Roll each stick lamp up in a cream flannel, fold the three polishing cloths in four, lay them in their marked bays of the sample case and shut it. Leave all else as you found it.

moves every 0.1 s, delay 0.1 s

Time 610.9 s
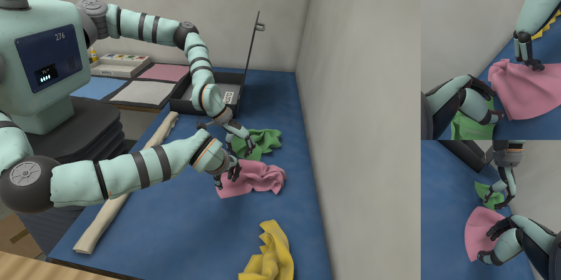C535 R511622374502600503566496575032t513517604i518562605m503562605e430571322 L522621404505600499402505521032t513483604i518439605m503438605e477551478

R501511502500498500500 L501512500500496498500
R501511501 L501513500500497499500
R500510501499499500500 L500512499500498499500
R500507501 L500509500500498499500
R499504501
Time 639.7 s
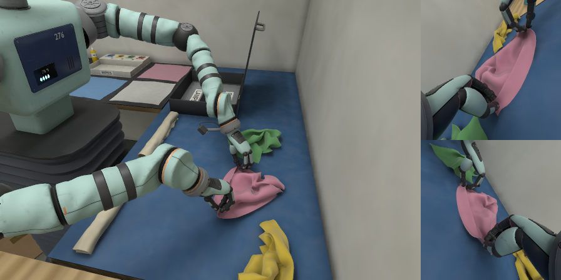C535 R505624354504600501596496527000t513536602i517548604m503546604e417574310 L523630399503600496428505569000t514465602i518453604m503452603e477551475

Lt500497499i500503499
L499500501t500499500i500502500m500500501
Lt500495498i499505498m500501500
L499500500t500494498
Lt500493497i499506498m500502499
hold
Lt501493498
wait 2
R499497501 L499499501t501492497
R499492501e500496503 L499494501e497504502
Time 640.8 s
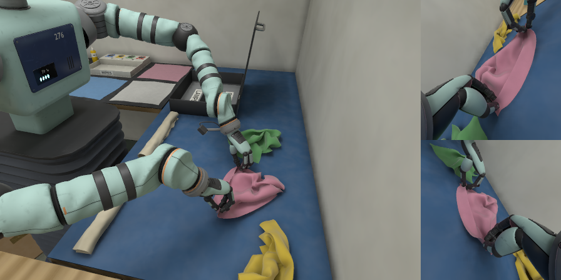C535 R505624354504600501596496527000t513536602i517548604m503546604e417574310 L523630399503600496428505569000t513465603i517453604m503454603e477551475

R500484500e498489505 L499485500i500507498e492503504
R499477501500500499500e498482507 L499476501500500499500e490497503
R498472501e498479506 L497472501e490493502
R498473501e499479506 L497473501e490492501
R499478500e499480507 L499478501t501492497m500501500e491492498
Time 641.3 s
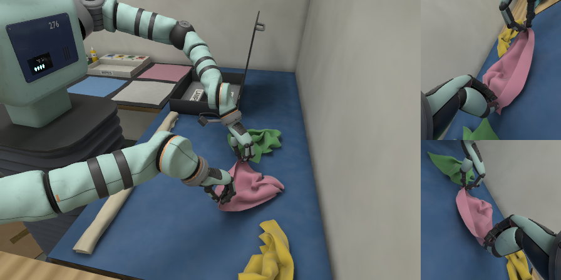C535 R505614354505600501596495528000t513536602i517548604m503546604e416566311 L523620399504600497428505569000t513465603i518453605m503454603e473549477

R500480500e499481507 L500480500e491491496
R499480500e499481507 L500480500e491491496
R499480501e499481507 L499480501e491491496
R498480501e500481507 L498480501e491492496
R498483501e499483508 L498484500e490495494
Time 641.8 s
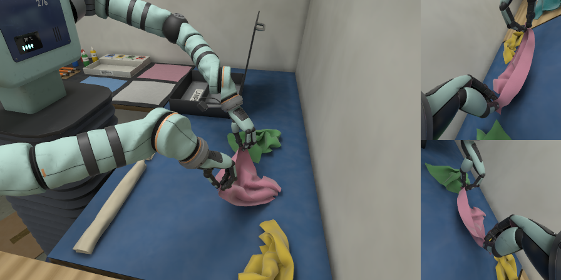C535 R505603354504600501596495528000t513536602i517548604m503546604e415555314 L523609399504600497428505569000t513465603i518453605m503455604e469543477

R499490501e500488509 L498491501e490500493
R499497500500500501500e501496506 L498497501500500500500e493505495
R499500500 L499500501
hold
hold
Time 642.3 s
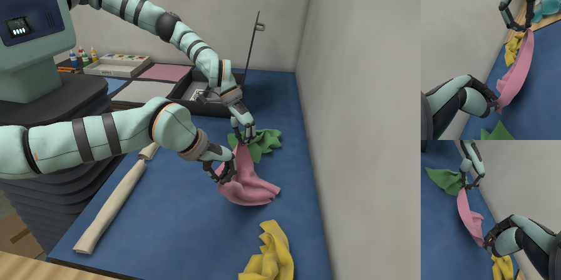C535 R505599354503600501596497528000t513537602i517548604m503546604e414551317 L523605399503600497428505569000t513465603i518453605m503455604e464543475

hold
R497493502 L496491502
R495488504 L494485504500500500500
R494485504 L492482505
R495483504 L492480506
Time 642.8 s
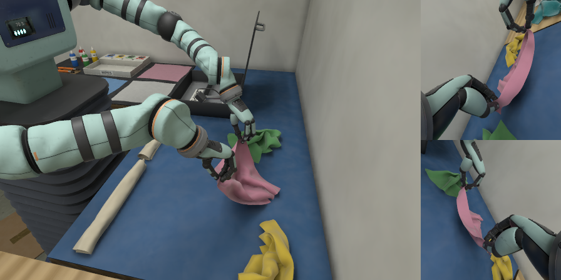C535 R504597355503600501596496528000t513537602i517548604m503546604e414550316 L522602399504600497428505569000t513465603i518453605m503455604e465542478

R495482506 L492478507
R494481506 L491477507
R493480506 L490476507500500501500
R492480506 L489475507
R491480506 L488476508
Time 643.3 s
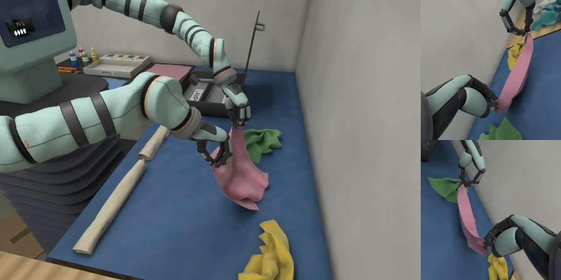C535 R502588357504600501596496527000t513537602i517548604m503546604e413547313 L518591403504600497428505569000t513465603i518453605m503455604e466538486

R491480506 L488477508
R491482507 L487478508
R490483507500500500500 L486480507501501501500
R487484507 L485482508
R484485507 L482483509
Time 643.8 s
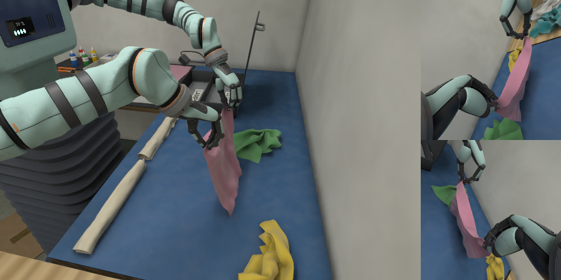C535 R497578361504600501596496527000t513537602i517548604m503546604e413544310 L511580407503600497428504570000t513465603i518453605m503455604e467532494

R481485509499500501500 L478483510
R478484510 L475484510501500501500
R475485510500500501500 L472484511501500502500
R473486510 L471484511
R473486511500500502500 L472485511501500501500
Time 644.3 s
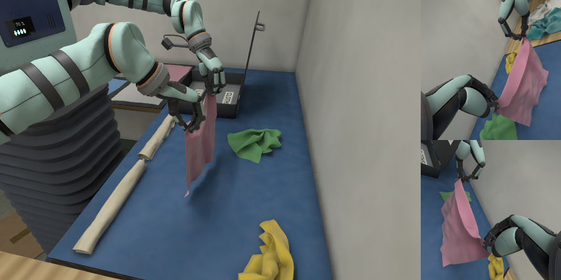C535 R486571365503600500596497527000t513537602i517548604m503546604e411541307 L499571412502600498428503570000t513465603i518453605m503455604e465527502

R474487511 L472487511
R475488510 L474488510501500502500
R477489508 L476488509
R481491507500500502500 L480490507
R485493506 L484492506
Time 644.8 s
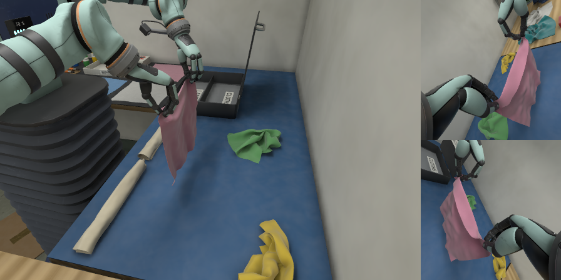C535 R472564370502600500596498527000t513537602i517548604m503546604e409537303 L485565418501600499428501570000t513465603i518453605m503455604e463522509

R491495503 L491495503
L496497501
hold
hold
hold
